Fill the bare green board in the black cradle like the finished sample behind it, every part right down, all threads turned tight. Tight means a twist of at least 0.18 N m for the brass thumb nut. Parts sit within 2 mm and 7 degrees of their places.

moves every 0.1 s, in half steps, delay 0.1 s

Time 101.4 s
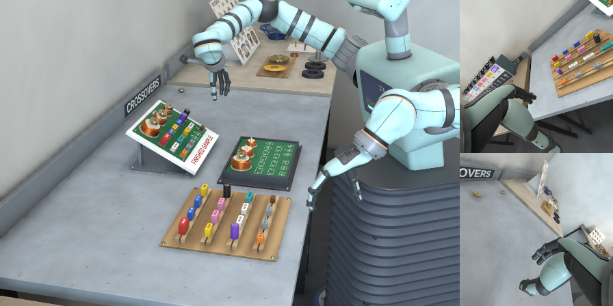C524 R494638672501600500542500591041t513512605i518566606m503566606e530578704 L554633497500600500596500526081t513510603i518411604m503410605e650584512

hold
hold
R492502518i500499500m501499500
R481504527
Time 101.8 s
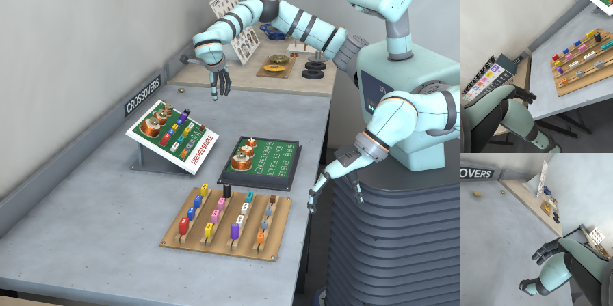C524 R494638671500600500542500591041t513512605i518566606m503566606e530578704 L554633496500600500596500526081t513510603i518411604m503410605e650584512

R466506543500498500500
R452510561500492500500
R440514580500476500500
R430516590500460503500
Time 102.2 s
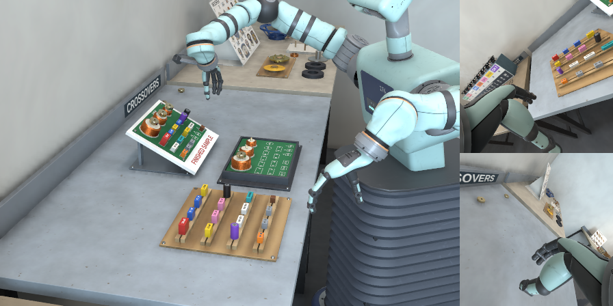C524 R485640682501600500538499593041t513512605i518566606m504566606e530579708 L554633496500600500596500526081t513510603i518411604m503410605e650584512

R426518594500448503500
R427518596500444503500
R426518594500442503500
R426518594501442502500
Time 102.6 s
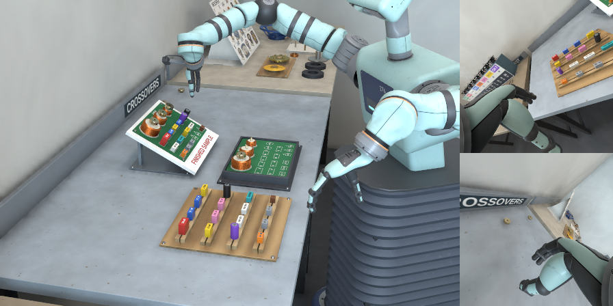C524 R469645703501600500501500600041t513512605i518566606m504565606e531584718 L554633496500600500596500526081t513510603i518411604m503410605e650584512

R424518596501442502500
R426520594500442503500
R431522588500450503500
R438528578500462503500
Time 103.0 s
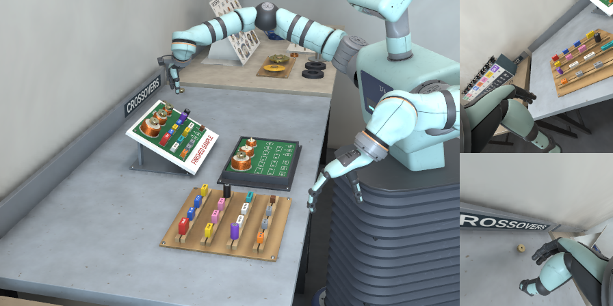C524 R453650723501600500459501591040t513513605i518566606m504565606e532591725 L554633496500600500596500526081t513510603i518411604m503410605e650584512

R455538555500476503500
R475544532500488503500
R489540515
R498528504
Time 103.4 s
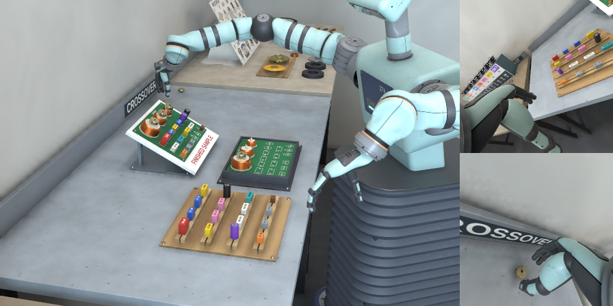C524 R444658733501600500446501584040t513513605i518566606m504565606e530598724 L554633496500600500596500526081t513510603i518411604m503410605e650584512

R503514500
hold
hold
hold
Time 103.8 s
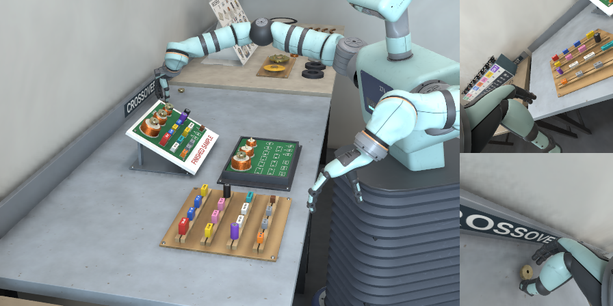C524 R444662734500600500446500584040t513513605i518566606m504565606e529601724 L554633496500600500596500526081t513510603i518411604m503410605e650584512

hold
R503496500
hold
R503494500
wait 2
R503498500
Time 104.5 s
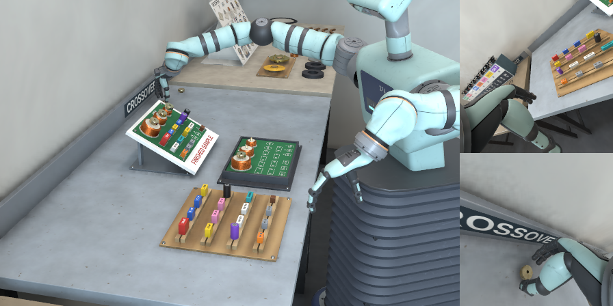C524 R444662733500600500446500584040t513513605i518566606m504565606e530601724 L554633496500600500596500526081t513510603i518411604m503410605e650584512

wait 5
R503504500t500502500i500497500m500497500
R503512500t500505500i500494500m500494500
R503514500
R503512500t500505500i500494500m500494500
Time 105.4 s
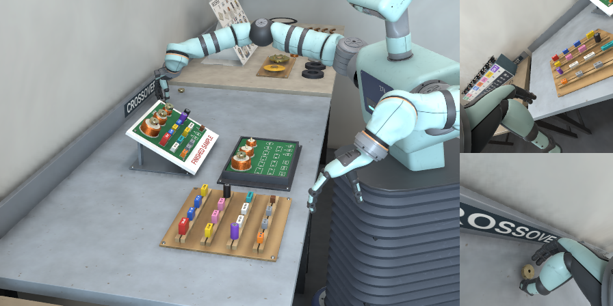C524 R444663733500600500446500584037t513514605i518563606m504563606e529602724 L554633496500600500596500526081t513510603i518411604m503410605e650584512

R503506500t500505500i500493500m500494500
Rt500505500i500493500m500494500
Rt500505500i500493500m500494500
Rt500505500i500493500m499494500
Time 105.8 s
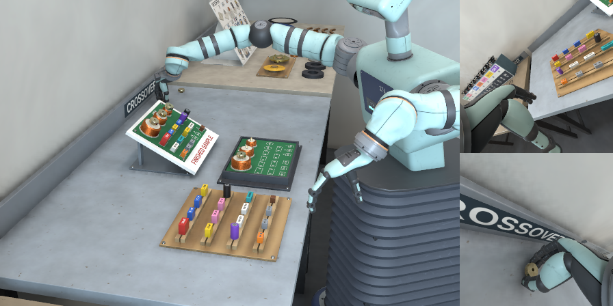C524 R444665733500600500446500584024t513520605i518555606m504556606e529603724 L554633496500600500596500526081t513510603i518411604m503410605e650584512

Rt500501499i500497499m499498499
Rt500509498i500494498m500498499
Rt501517495i499491496m500496497
R504494502t502522493i499488495m501494497
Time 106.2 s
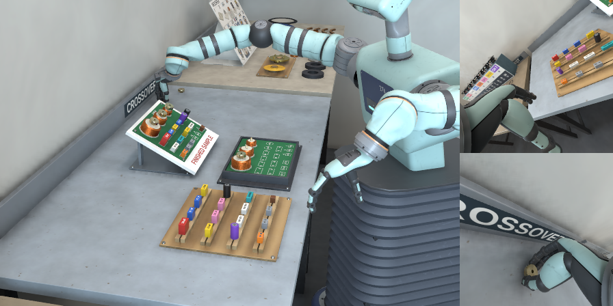C524 R444665733500600500446500584020t513520605i518552606m503553606e529603724 L554633496500600500596500526081t513510603i518411604m503410605e650584512

R504480502
R504464499t502520494i499487496m501493498
R511444488
R522434470
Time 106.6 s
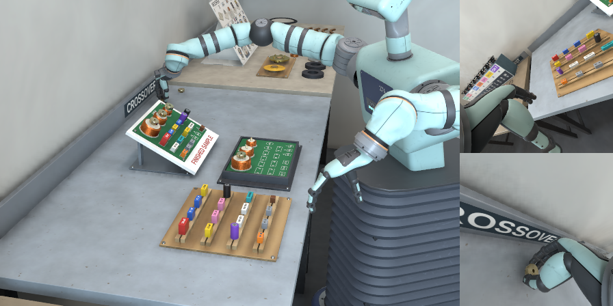C524 R444662733500600500446500584018t512522604i518552605m504553605e530601724 L554633496500600500596500526081t513510603i518411604m503410605e650584512

R539446439500498500500
R557468410500494500500
R566484397500494500500
R569492394499494498500
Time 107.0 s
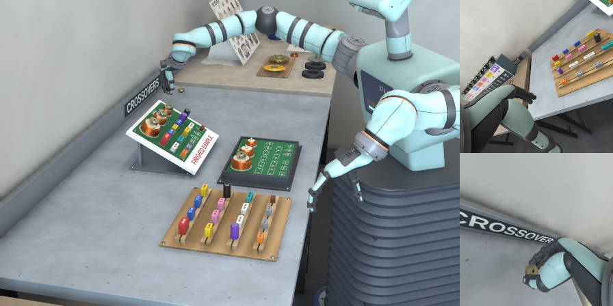C524 R453651718499600500443499582018t512522604i518552606m504553606e535589728 L554633496500600500596500526081t513510603i518411604m503410605e650584512

R566496394499492498500
R566498394499490498500
R568498392499490498500
R568498392499492498500
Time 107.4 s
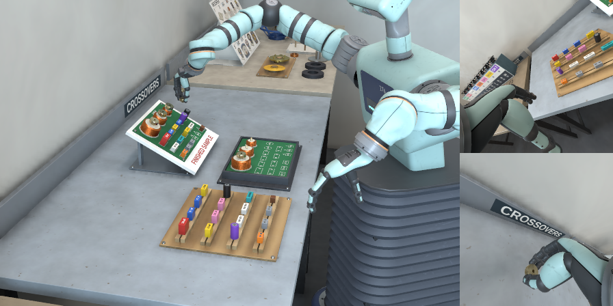C524 R465651697499600500439499579018t512522604i518552606m504553606e535585726 L554633496500600500596500526081t513510603i518411604m503410605e650584512

R568498392499492498500
R566498394499492498500
R566498394500492497500
R568498392500490497500
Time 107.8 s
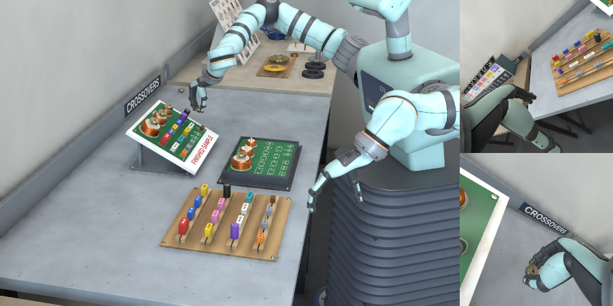C524 R479651674499600500434499575018t512522604i518552606m504553606e532582717 L554633496500600500596500526081t513510603i518411604m503410605e650584512

R566498394499490498500
R568496395499492498500e484500424
R568496395499492498500e486506417
R565498398499492498500
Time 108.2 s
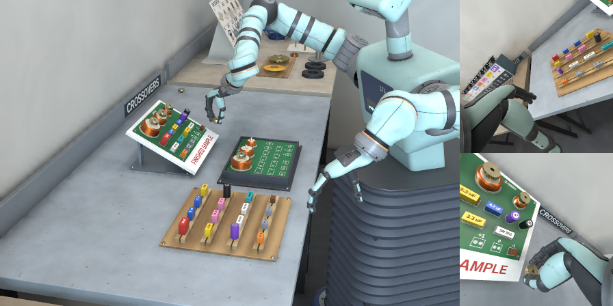C524 R494651650500600501429499571018t512522604i518552606m504553606e528580701 L554633496500600500596500526081t513510603i518411604m503410605e650584512

R562498401499494498500
R558496409499496498500
R550496424
R541496440
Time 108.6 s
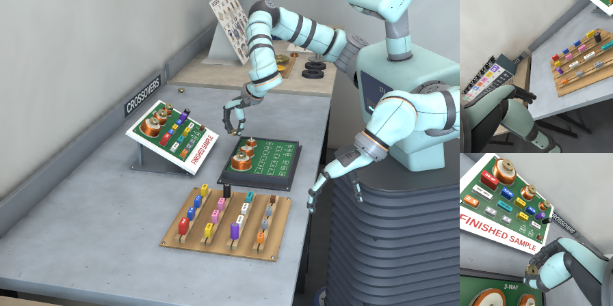C524 R507651628500600501426500567018t512522604i518552606m504553606e528580681 L554633496500600500596500526081t513510603i518411604m503410605e650584512

R528498459
R520498474
R511496488
hold
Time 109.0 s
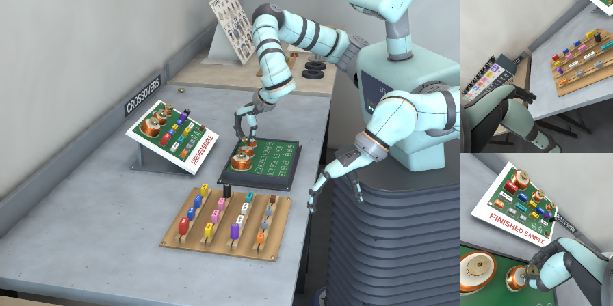C524 R514651617500600501426500567018t512522604i518552606m504553606e530580671 L554633496500600500596500526081t513510603i518411604m503410605e650584512

hold
hold
Rt503519494i499487495m500492496
hold
R500498503
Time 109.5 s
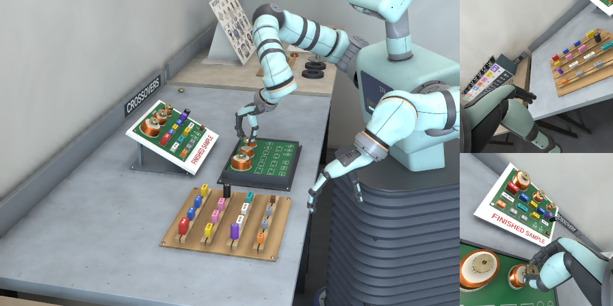C524 R514650617501600500426500567018t512522604i518552606m504553606e530580670 L554633496500600500596500526081t513510603i518411604m503410605e650584512

hold
R501498504
hold
Rm500494498
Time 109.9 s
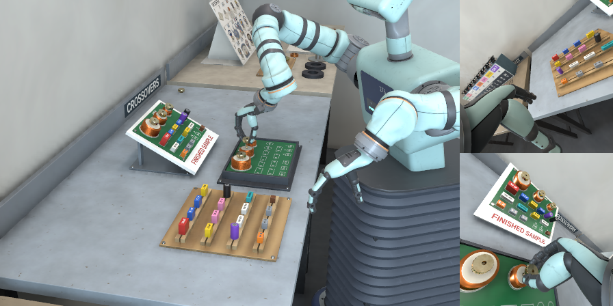C524 R514651617501600500426500567018t514522604i517551606m504552605e530580671 L554633496500600500596500526081t513510603i518411604m503410605e650584512

hold
hold
hold
hold
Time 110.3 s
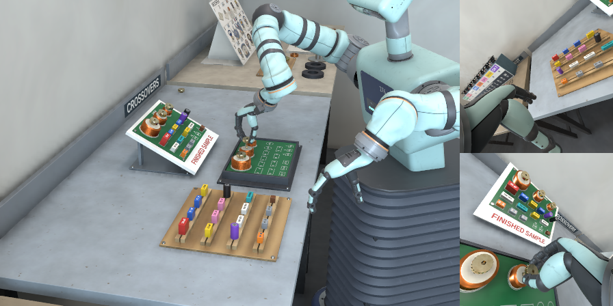C524 R514651617501600500426500567018t514522604i517552606m503552605e530580671 L554633496500600500596500526081t513510603i518411604m503410605e650584512

hold
R501500502498500504500t500520494i500487495
R500504500497500505500
R501504502
R501502504498500501500
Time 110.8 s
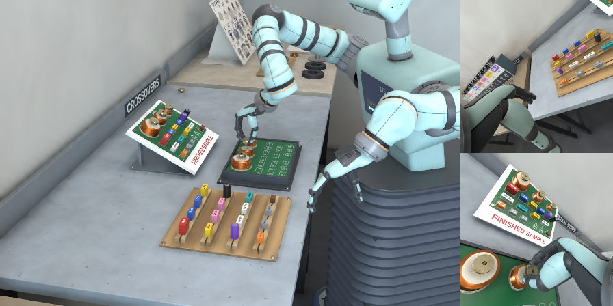C524 R514652617498600499426499567018t512522604i518551606m503553605e530581670 L554633496500600500596500526081t513510603i518411604m503410605e650584512

R501502504
R501504502
R501506502
R500506503
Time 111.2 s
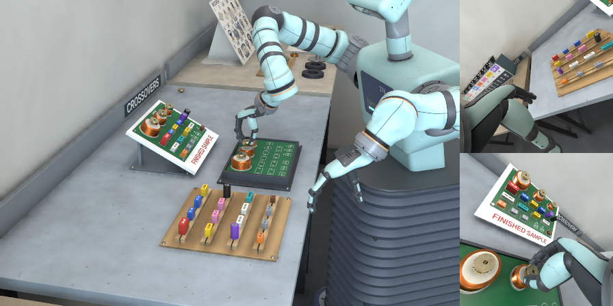C524 R514653617498600499426499567018t512522604i518551605m503553605e529582670 L554633496500600500596500526081t513510603i518411604m503410605e650584512

R501504504
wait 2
R501498502
Rt503520494
hold
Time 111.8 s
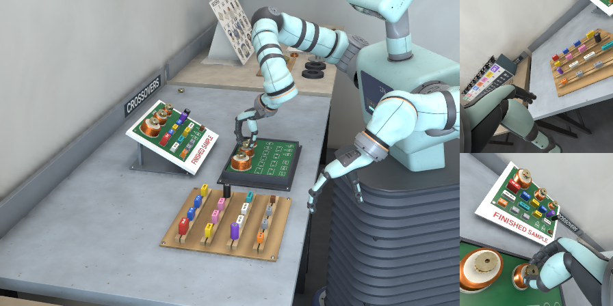C524 R514654617498600499426499567018t512522604i518551605m503553605e529582670 L554633496500600500596500526081t513510603i518411604m503410605e650584512

hold
R503498503500534500500
R504498505500568500500
R504498505500590500500e504528459
R504498505500602500500
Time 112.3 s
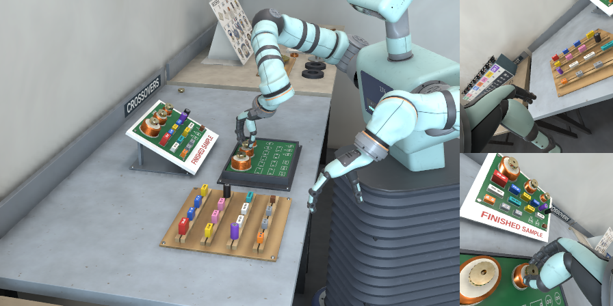C524 R514654617498600499445499584018t512522604i518551605m503553605e530584666 L554633496500600500596500526081t513510603i518411604m503410605e650584512

R505498503500608500500
R506498500501608502500
R506498500500608500500
R504498502498606501500
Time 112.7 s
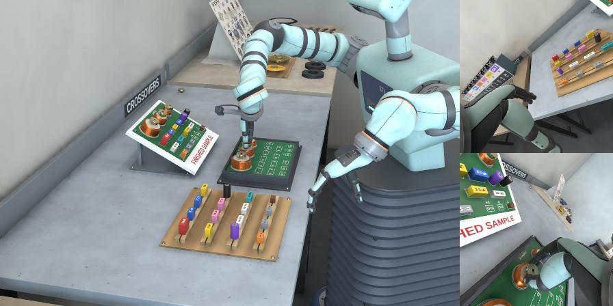C524 R514654617498600502522499597018t512522604i518552606m503553605e530591660 L554633496500600500596500526081t513510603i518411604m503410605e650584512

R503498500498608501500
R503498500500608500500
R503498500500606500500
R503500500500608500500
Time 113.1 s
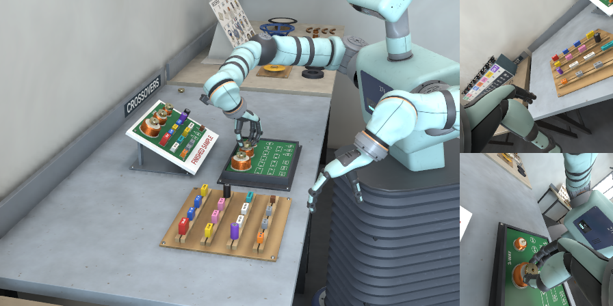C524 R515654617499600504591499541017t513523604i518553606m503553605e523606671 L554633496500600500596500526081t513510603i518411604m503410605e650584512

R500500500497608500500
R500498500497606500500
R500498500498598501500e504586568
R500498500498580501500
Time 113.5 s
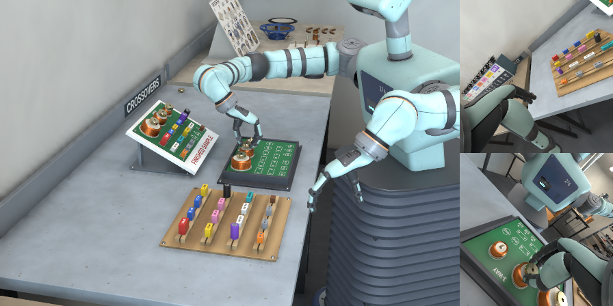C524 R515654617502600503596499472017t513523604i518552606m503553605e521620684 L555633496500600500596500526081t513510603i518411604m503410605e650584512

R498498501498546501500
R498498501498516501500
R500498500
hold
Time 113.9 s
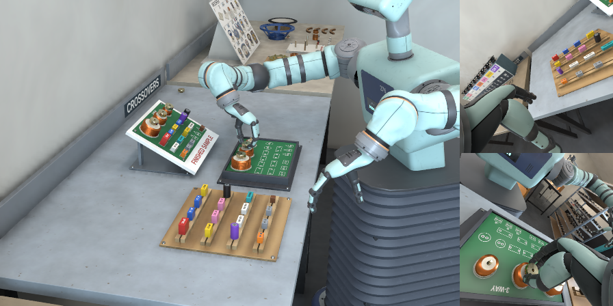C524 R515654617503600502578499438017t513523604i518552606m503553605e523630691 L555633496500600500596500526081t513510603i518411604m503410605e650584512

R500498500498500501500t502514496i499489496m500495498
R500498500498502501500t501505499i500496499m500498499
R500498500498504501500t500499500i500501500m500501500
Rt500499500m500502500
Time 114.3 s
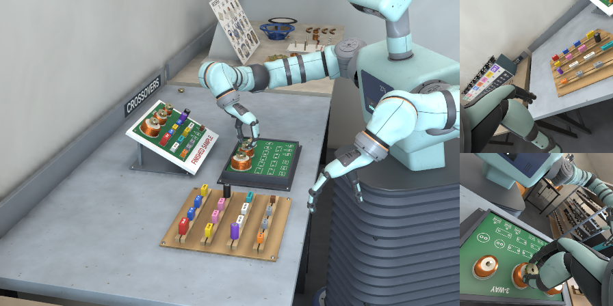C524 R515654617503600502577499436019t513522605i519553606m503553605e523630692 L554633496500600500596500526081t513510603i518411604m503410605e650584512

Rt500499500i500502500m500502500
Rt500498500i500502500m500503500
R503498503500492503500t499495500i500507500m500506500
R503498503500460503500i499507499
R503496503498424501500t499498500i499504499
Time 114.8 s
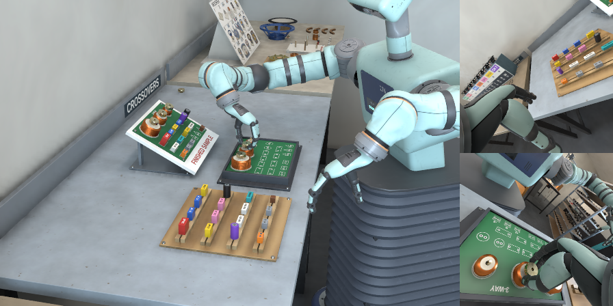C524 R515654617502600502578499438025t513519605i519557606m503557605e523630692 L554633496500600500596500526081t513510603i518411604m503410605e650584512

R503496503498402501500t500501500
R503496503500394500500
R503494503500392500500
R503494503498392501500
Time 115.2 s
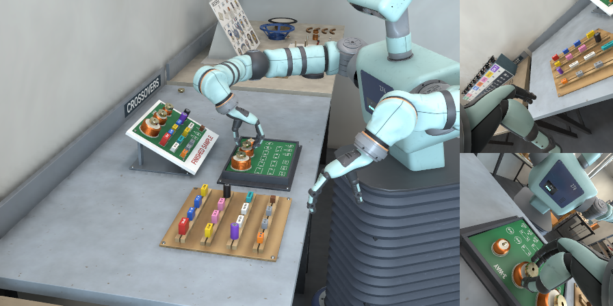C524 R515655617501600502600499501030t513518605i518561605m503560605e522614678 L554633496500600500596500526081t513510603i518411604m503410605e650584512

R503496503498392501500
R502496506498390501500
R502496506500390500500
R501498504500390500500e522456473
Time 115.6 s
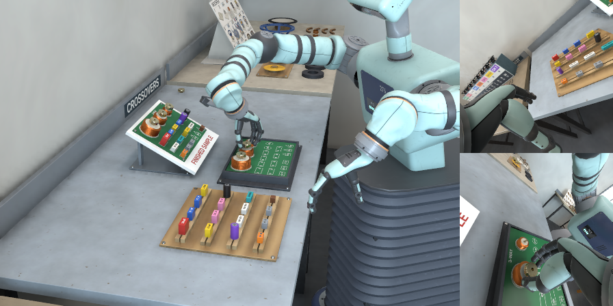C524 R515654617499600501568500573030t513518605i518561605m503560605e527597664 L554633496500600500596500526081t513510603i518411604m503410605e650584512

R500498503500392500500
R501496502499392498500
R503496503499392498500
R501496504500392500500e498470534
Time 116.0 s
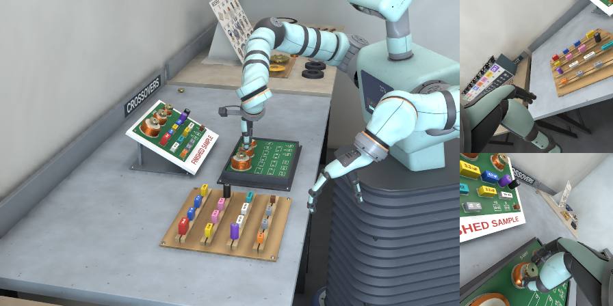C524 R514654617499600500481500598030t513518605i518561605m503560605e531585663 L554633496500600500596500526081t513510603i518411604m503410605e650584512

R500498503500392500500
R500498500500394500500
R501496502500394500500
R501496502499394498500e485496577
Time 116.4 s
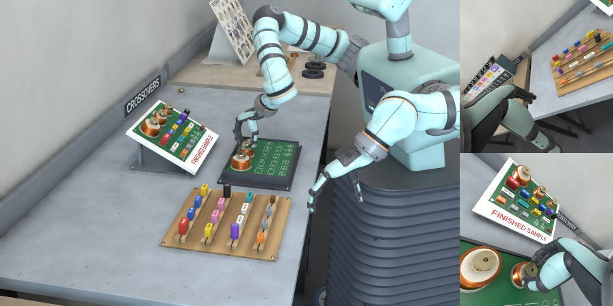C524 R514654617499600500415499553030t513518605i518561605m503560605e529579675 L554633496500600500596500526081t513510603i518411604m503410605e650584512

R501498502499394498500
R501498502499394498500
R501496502499392498500
R501498502500394500500
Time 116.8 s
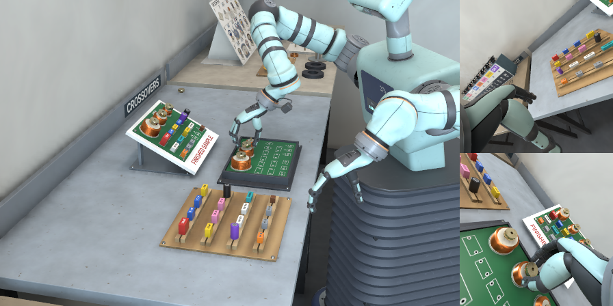C524 R514654617500600500401500484030t513518605i518561605m503560605e527580689 L554633496500600500596500526081t513510603i518411604m503410605e650584512

R501498502500400500500
R500496503499410498500
R498496501496446498500
hold
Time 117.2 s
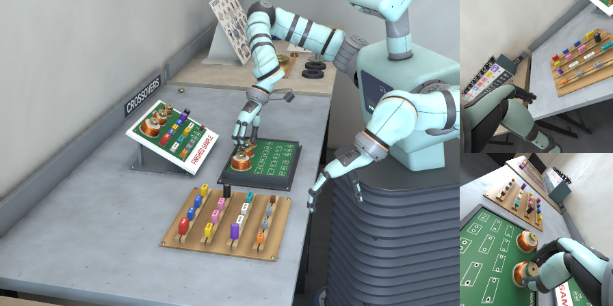C524 R515654617499600500444500417030t513518605i518561605m503560605e527585707 L554633496500600500596500526081t513510603i518411604m503410605e650584512

hold
hold
R500498503502504499500t500504500i500498500m500497500
R500498503502506499500t500506500i500496500m500495500
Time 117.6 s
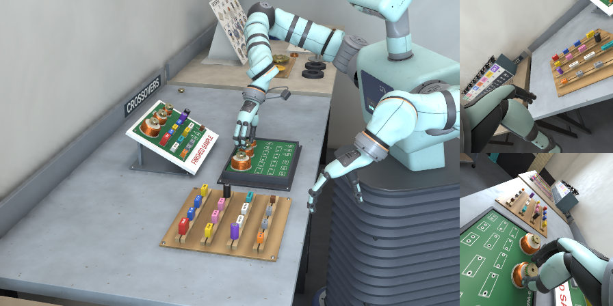C524 R514654617500600500446500416030t513518605i518561605m503560605e527585707 L554633496500600500596500526081t513510603i518411604m503410605e650584512

R501498502500504500500m500495500
Rt500501500i500496500m500495500
R500498500i500496501m500495500
Ri500496501m500495500
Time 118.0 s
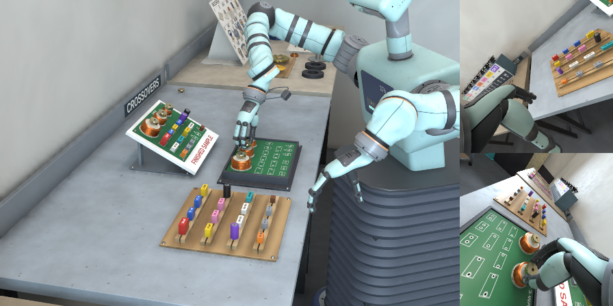C524 R514654617500600500444500417022t513521605i518557605m503555605e527585707 L554633496500600500596500526081t513510603i518411604m503410605e650584512

Ri500495500
Ri500493499m500500499
Rt500504499i500497499m500498499
R503496503500506500500t501511497i500494498m501496498
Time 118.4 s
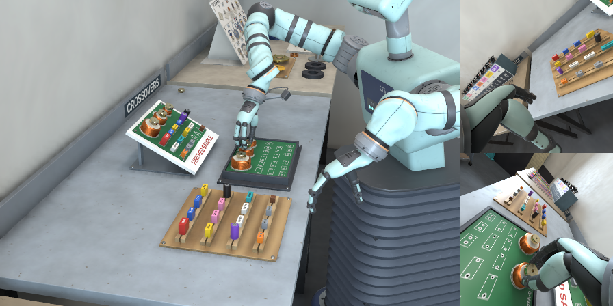C524 R514654616500600500444500417021t513519605i518552606m503553605e527585706 L554633496500600500596500526081t513510603i518411604m503410605e650584512

R503498503500534500500t501518495i499490496m501493498
R503498503500566500500t501516496i499490497m501494498
R501496502500590500500i499490497
R500496503500604500500t503517495i499488496m500493497
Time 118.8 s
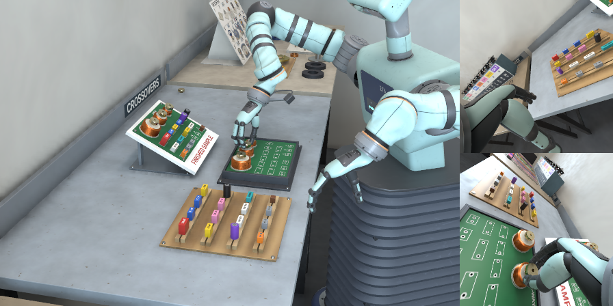C524 R514654616501600500414501449018t512521604i518552606m504552606e527583698 L554633496500600500596500526081t513510603i518411604m503410605e650584512

R500498503501608502500t503519495i499487496m500492497
R503498503501608502500t503520494i499487495
R503496503501610502500
R503498503501610502500t504520494
